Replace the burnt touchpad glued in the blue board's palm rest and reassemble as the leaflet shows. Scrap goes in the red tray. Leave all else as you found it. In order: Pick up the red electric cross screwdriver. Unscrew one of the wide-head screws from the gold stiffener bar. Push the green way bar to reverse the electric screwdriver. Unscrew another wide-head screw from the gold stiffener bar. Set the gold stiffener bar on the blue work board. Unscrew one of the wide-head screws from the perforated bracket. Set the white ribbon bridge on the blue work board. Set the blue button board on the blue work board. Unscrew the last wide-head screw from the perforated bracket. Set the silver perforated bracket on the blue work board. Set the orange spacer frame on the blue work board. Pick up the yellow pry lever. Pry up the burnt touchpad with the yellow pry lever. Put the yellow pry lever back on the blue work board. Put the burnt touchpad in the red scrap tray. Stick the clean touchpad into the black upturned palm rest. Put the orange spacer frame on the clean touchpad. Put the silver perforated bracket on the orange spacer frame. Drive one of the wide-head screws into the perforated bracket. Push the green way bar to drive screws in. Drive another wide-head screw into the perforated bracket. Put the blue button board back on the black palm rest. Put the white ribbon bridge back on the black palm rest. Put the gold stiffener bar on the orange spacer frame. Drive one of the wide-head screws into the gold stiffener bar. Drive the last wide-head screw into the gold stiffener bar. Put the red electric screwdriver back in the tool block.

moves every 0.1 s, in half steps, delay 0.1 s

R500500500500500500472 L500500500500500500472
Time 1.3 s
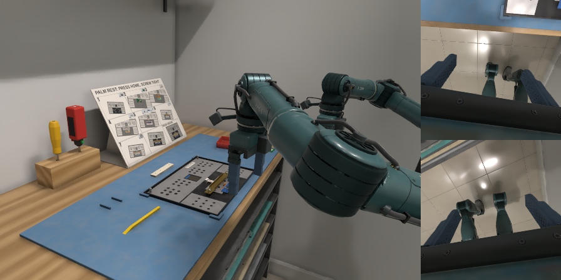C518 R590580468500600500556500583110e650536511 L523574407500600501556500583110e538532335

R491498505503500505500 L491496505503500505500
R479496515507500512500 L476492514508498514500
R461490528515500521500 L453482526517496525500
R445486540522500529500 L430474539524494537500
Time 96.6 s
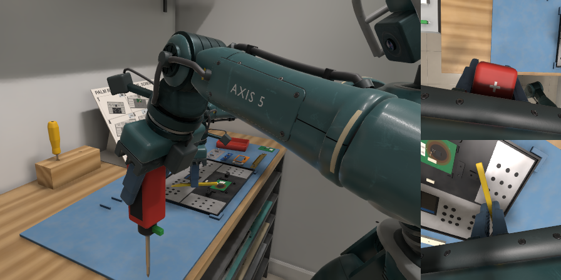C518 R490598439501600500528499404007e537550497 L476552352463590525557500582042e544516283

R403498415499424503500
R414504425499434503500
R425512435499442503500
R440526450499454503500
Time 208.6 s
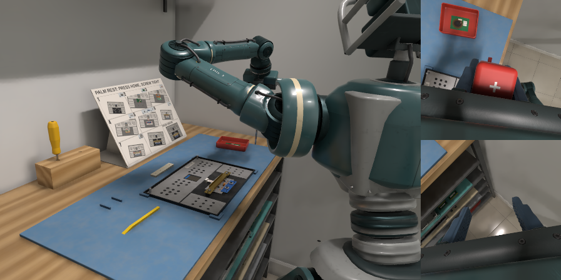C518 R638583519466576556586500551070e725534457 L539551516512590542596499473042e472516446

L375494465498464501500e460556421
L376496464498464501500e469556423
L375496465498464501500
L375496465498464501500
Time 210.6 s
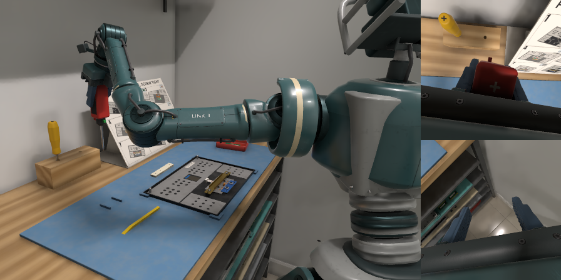C518 R638583519466576556586500551070e725534457 L410550476465591524552498585042e464544414

L452494486499486503500
L472494491499492503500
L487494498
hold
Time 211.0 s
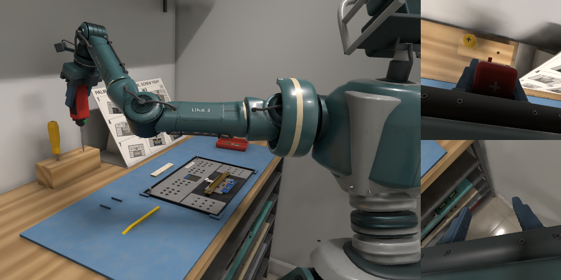C518 R638583519466576556586500551070e725534457 L398549472462591519542499591042e464540417

L501496502500500500500
hold
L499496503
L491496519
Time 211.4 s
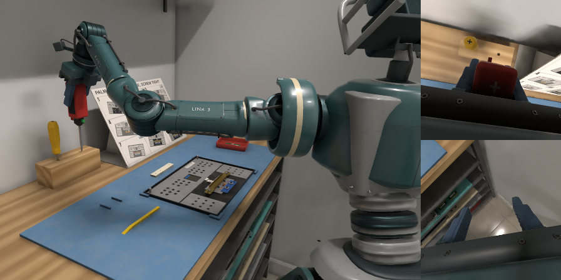C518 R638583519467576556586500551070e725534457 L398549472462591519542499591042e464539418

L481498539
L469504562
L463510571
L476514549501498502500
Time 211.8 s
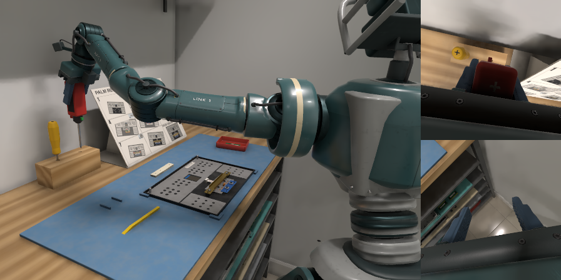C518 R638583519467576556586500551070e725534457 L392550482462591519542499591042e464533425

L491516517
L499516498
L502516499
L501520502
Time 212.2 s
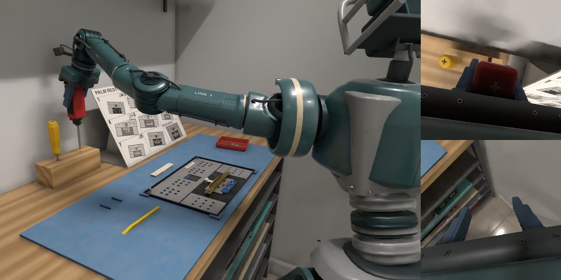C518 R638583519467576556586500551070e725534457 L390554486461590519541499591042e465530431

L500522500
L501530497
L502538499
L502548499
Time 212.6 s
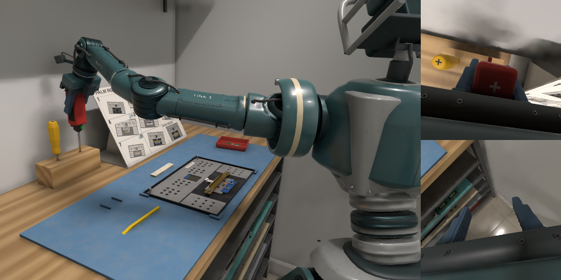C518 R638583519466576556586500551070e725534457 L390560486461590519541499591042e465532428

L502550499
L502540499
L502524499
L503510501
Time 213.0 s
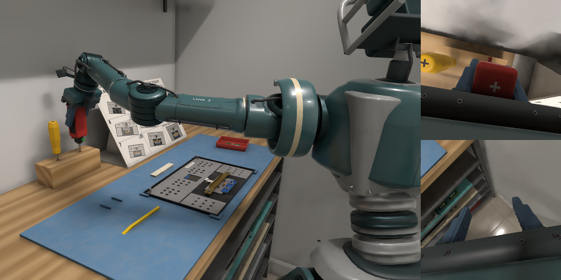C518 R638583519467576556586500551070e725534457 L390570486461590519541499591042e464536425

hold
hold
hold
L502498499501500497528
hold
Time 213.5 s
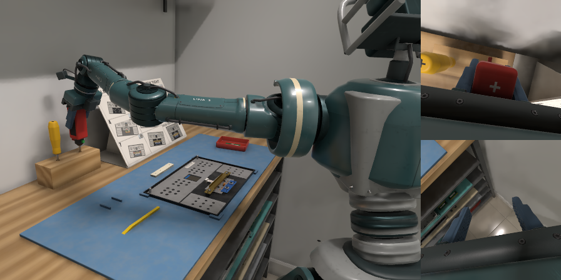C518 R638583519467576556586500551070e725534457 L390571486461590519541499591042e464536425

hold
hold
hold
hold
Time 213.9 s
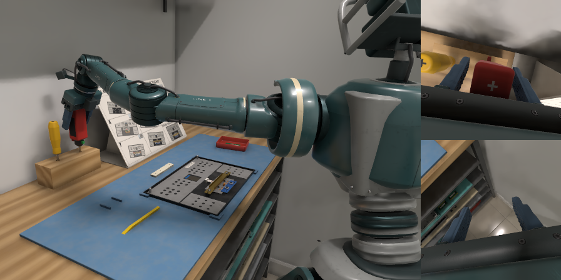C518 R638583519466576556586500551070e725534457 L390571486462590519541498591070e464536425

L503494498
L509480495
L518456492
L529432485
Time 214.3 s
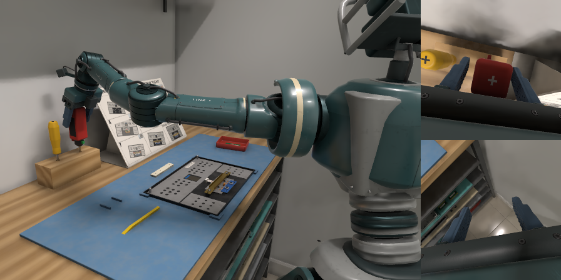C518 R638583519466576556586500551070e725534457 L392566485462590519541498591070e464536424

L547416477
L565408468
L572414464
L568434466
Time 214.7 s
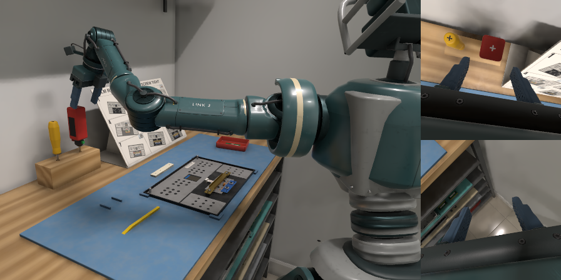C518 R638583519466576556586500551070e725534457 L405547479461590520541498591070e464538418

L554458473
L535478484
L517490493
hold
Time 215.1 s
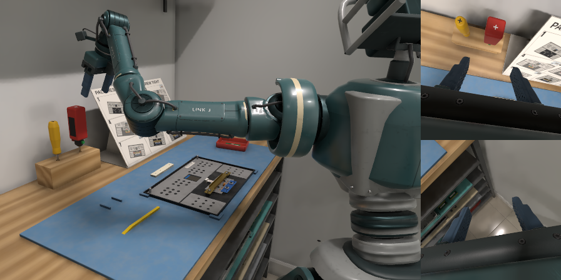C518 R638583519466576556586500551070e725534457 L413541475462590519541498591070e464539416

hold
L500500500
hold
hold
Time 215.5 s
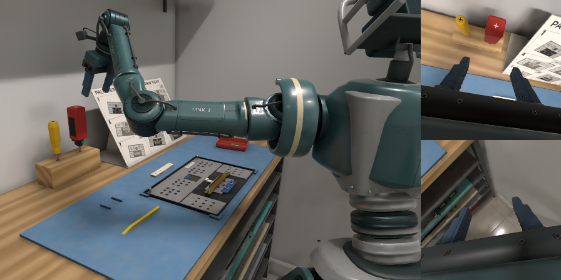C518 R638583519466576556586500551070e725534457 L413541475462590519541498591070e464539416

hold
hold
hold
hold
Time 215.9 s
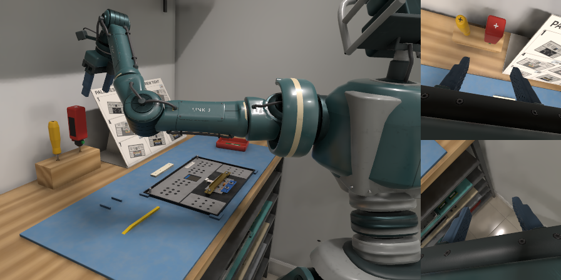C518 R638583519466576556586500551070e725534457 L413541475462590519541498591070e464539416

done
